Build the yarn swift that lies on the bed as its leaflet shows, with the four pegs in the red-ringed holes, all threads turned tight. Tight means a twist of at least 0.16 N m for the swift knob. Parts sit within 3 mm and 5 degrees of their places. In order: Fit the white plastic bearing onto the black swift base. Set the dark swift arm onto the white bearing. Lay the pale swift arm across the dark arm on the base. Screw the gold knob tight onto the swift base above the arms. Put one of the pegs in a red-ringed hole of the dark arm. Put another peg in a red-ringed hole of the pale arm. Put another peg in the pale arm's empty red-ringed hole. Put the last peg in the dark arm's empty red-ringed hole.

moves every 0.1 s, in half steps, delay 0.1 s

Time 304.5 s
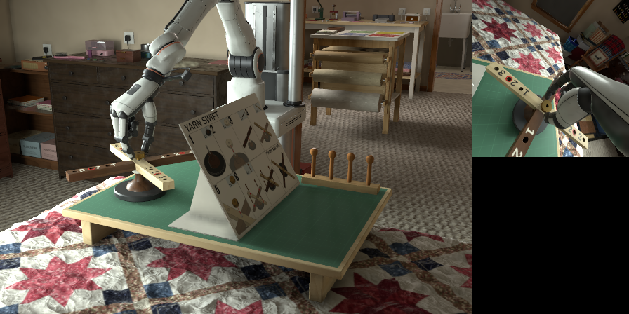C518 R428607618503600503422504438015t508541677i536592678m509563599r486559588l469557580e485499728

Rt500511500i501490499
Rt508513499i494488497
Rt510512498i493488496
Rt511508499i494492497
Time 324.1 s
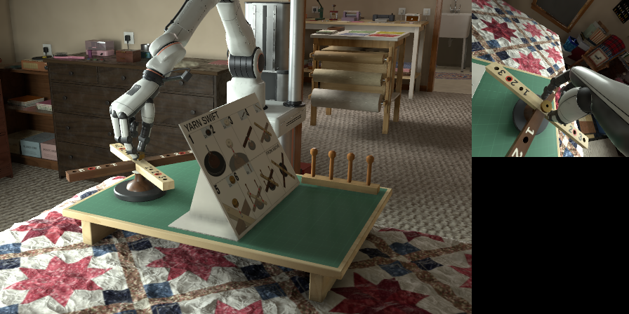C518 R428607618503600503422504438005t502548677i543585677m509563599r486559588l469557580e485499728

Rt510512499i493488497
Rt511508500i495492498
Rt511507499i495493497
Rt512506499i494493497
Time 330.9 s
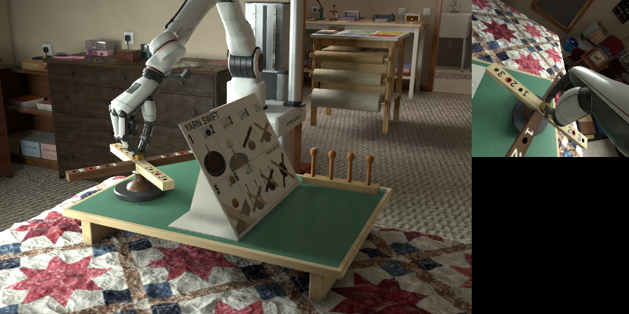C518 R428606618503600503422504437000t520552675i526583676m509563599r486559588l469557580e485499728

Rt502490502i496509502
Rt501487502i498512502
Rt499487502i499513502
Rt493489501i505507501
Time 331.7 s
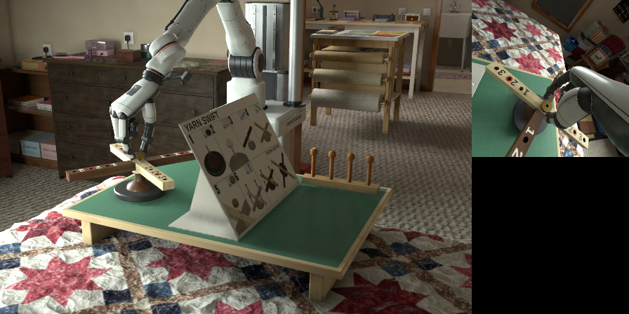C518 R428607618503600503422505438013t506543676i538590678m509564599r486559588l469557580e485499728

Rt504512500i498489498
Rt510513499i494488497
Rt511508500i494491498
Rt511506499i495493498
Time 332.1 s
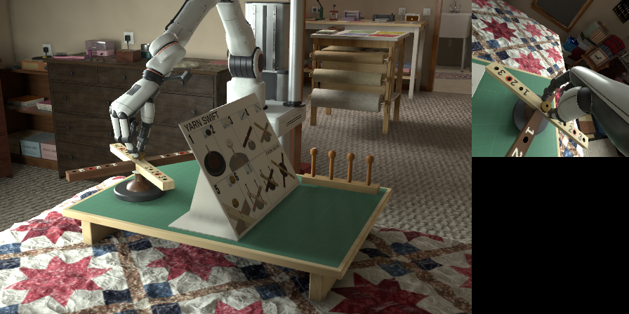C518 R428607618503600503422504438000t504552677i540581677m509564599r486559588l469557580e485499728

Rt511506499i494494497
Rt512506498i493494497
Rt513506498i492494497
Rt514507497i492493496
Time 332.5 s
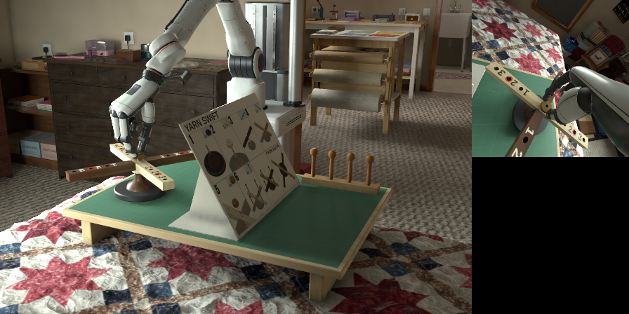C518 R428607618503600503422504438005t508548677i535585678m509564599r486559588l469557580e485499728

Rt514509497i492492496
Rt514510497i493491497
Rt512511497i494490497
Rt506498500i496502500
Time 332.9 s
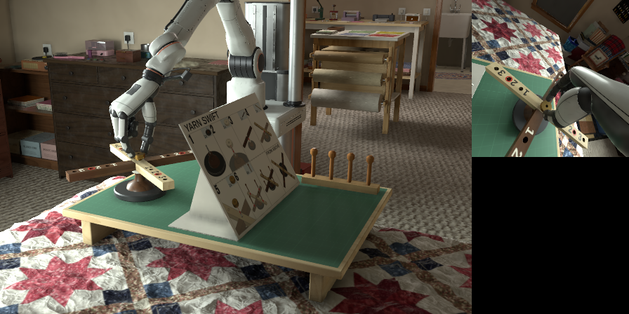C518 R428607618503600503422505438011t518544677i525589678m509564599r486559588l469557580e485499728

Rt503496500i498504500
Rt501494500i499506500
Rt497496500i503504500
Rt489500500i511501500
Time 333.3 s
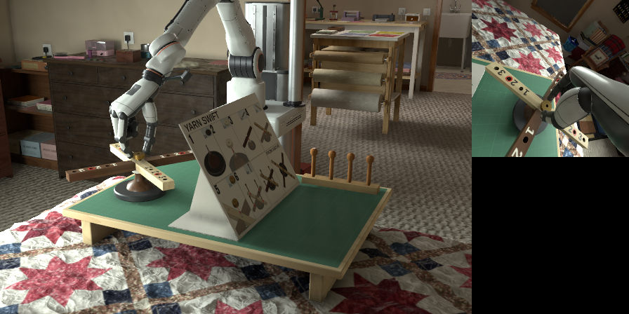C518 R428607618503600503422505438018t522539677i522594678m509564599r486559588l469557580e485499728

Rt482505500i517495500
Rt482509500i517491500
Rt490510500i510491500
Rt500511500i501490499
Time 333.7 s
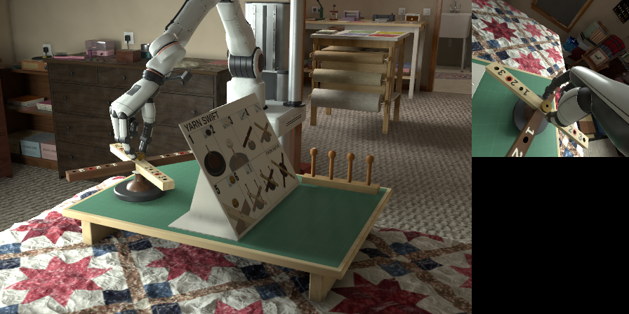C518 R428607618503600503422504438010t503544677i541588678m509563599r486559588l469557580e485499728

Rt507513499i494488497
Rt510512499i493488497
Rt511507499i495492497
Rt511507499i494493497
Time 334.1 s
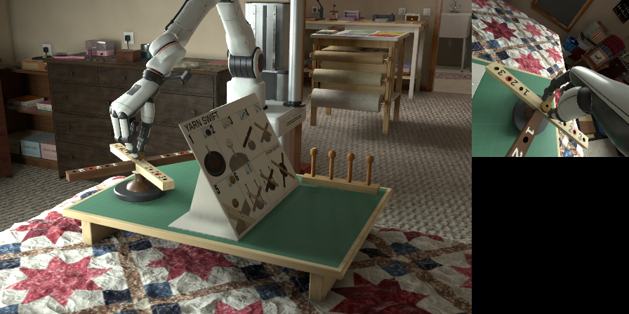C518 R428607618503600503422504438001t504551677i540582678m509563599r486559588l469557580e485499728

Rt512506498i493493497
Rt513506498i492494497
Rt514507497i492493496
R500502503t515508497i492493496
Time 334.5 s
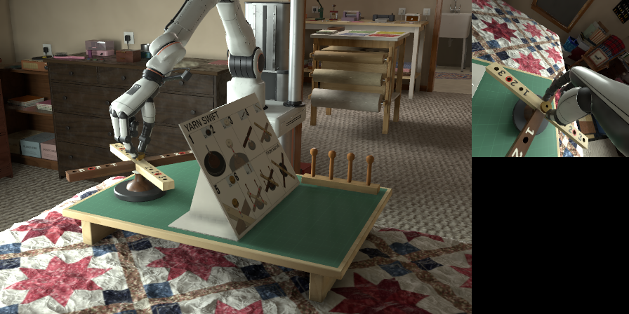C518 R428607618503600503422504438006t509547677i534585678m509563599r486559588l469557580e485499728

Rt514509497i493492497
Rt511506498i494495499
hold
Rt502489502i497510502
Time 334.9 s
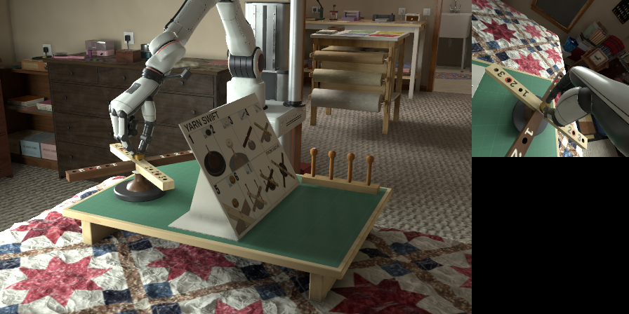C518 R428606618503600502422504437000t522551675i524582676m509563599r486559588l469557580e485499728

Rt501487502i498513502
Rt499487502i500513502
Rt492490502i507506501
Rt484495502i515498500
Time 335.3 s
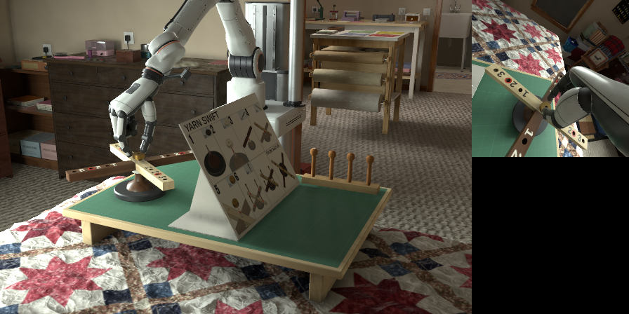C518 R428607618503600503422504438014t522543676i523594678m509564599r486559588l469557580e485499728

Rt481506500i518493500
Rt486510500i513491500
Rt496511499i504490499
Rt505512499i496489498
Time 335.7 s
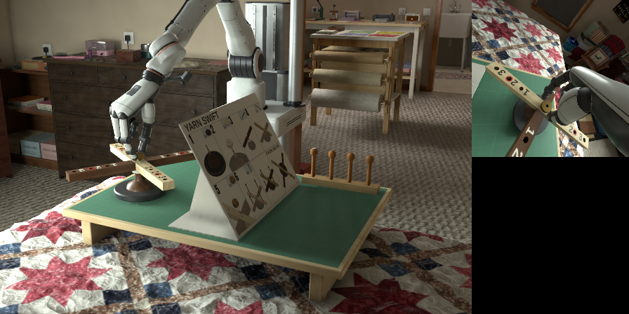C518 R428607618503600503422504438007t502546677i543587678m509564599r486559588l469557580e485499728

Rt509513499i493488497
Rt510508500i494492498
Rt511507499
Rt512506499i495494497
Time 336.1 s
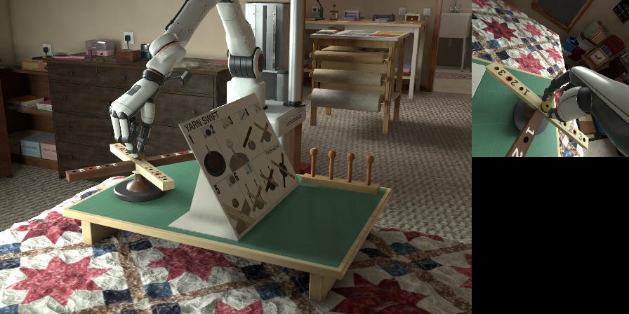C518 R428607618503600503422504438001t504551677i539582678m509564599r486559588l469557580e485499728

Rt513506498i494494497
Rt514507497i492494496
Rt514508497i491493496
Rt514509497i491492497
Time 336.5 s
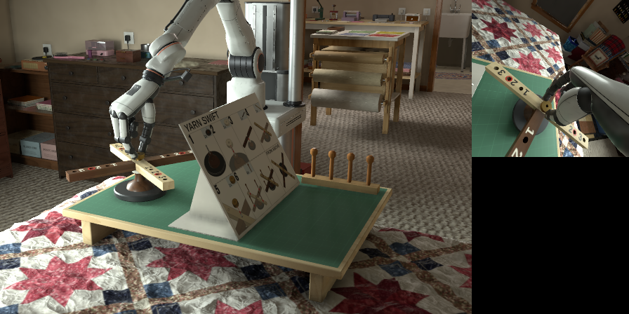C518 R428607618503600503422504438008t511546677i533587678m509564599r486559588l469557580e485499728

Rt514511497i493490497
Ri495489497
Rt505499500i496502500
Rt502496500i498504500
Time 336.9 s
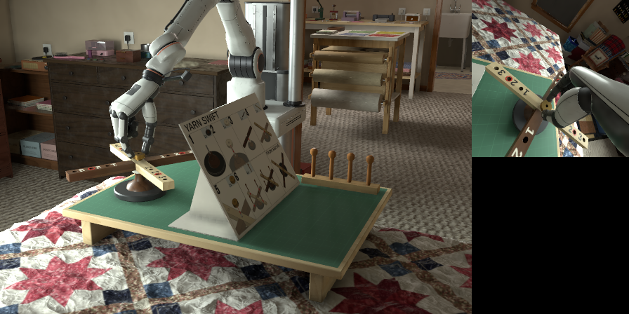C518 R428607618503600503422505438012t521543677i523590678m509563599r486559588l469557580e485499728

Rt501495500i500505500
Rt496497500i505503500
Rt488501500i513500500
Rt481507500i517494500
